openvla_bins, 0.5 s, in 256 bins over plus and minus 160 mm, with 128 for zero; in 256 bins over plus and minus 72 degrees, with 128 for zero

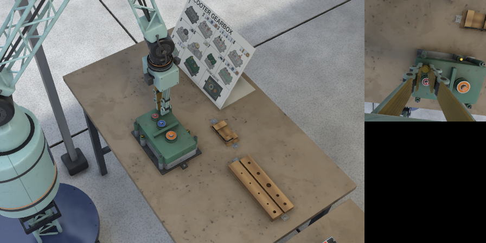R -75 -57 1838, 0 61 79, 55 66 -51, 18. Camera 1547, 0 -60 -80

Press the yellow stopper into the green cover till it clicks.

127 127 125 128 128 128 1
